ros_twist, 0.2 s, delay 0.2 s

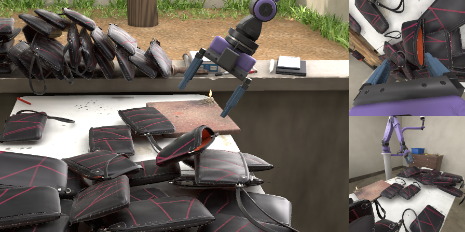R 398 348 191, 34 39 -86, -84 -29 -46, 94. Camera -240 1284 551, 57 -75 -34, -79 -62 3

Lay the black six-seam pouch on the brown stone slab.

twist: {linear: {x: 0.000, y: 0.000, z: 0.000}, angular: {x: 0.00, y: 0.00, z: 0.00}}
gripper: {position: 0.094}
